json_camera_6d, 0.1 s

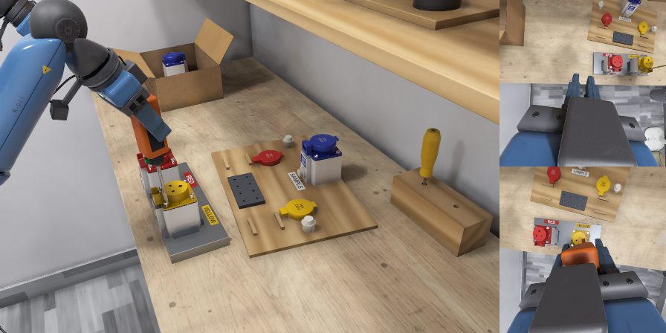R -167 -70 782, 44 56 70, 63 37 -68, 46. L -388 -247 1008, 65 54 53, 25 51 -83, 15. Base. Camera 614, -7 -84 -54
{"right": {"position": [-0.167, -0.070, 0.782], "rotation": [0.643, -0.742, 0.192, 0.629, 0.368, -0.685], "gripper": 0.046}, "left": {"position": [-0.388, -0.247, 1.008], "rotation": [0.718, -0.669, -0.194, 0.249, 0.507, -0.825], "gripper": 0.015}, "base": [0.000, 0.000, 0.000]}

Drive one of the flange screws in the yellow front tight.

{"right": {"position": [-0.165, -0.059, 0.790], "rotation": [0.649, -0.735, 0.196, 0.630, 0.376, -0.680], "gripper": 0.030}, "left": {"position": [-0.386, -0.246, 1.009], "rotation": [0.720, -0.667, -0.193, 0.249, 0.507, -0.825], "gripper": 0.015}, "base": [0.000, 0.000, 0.000]}
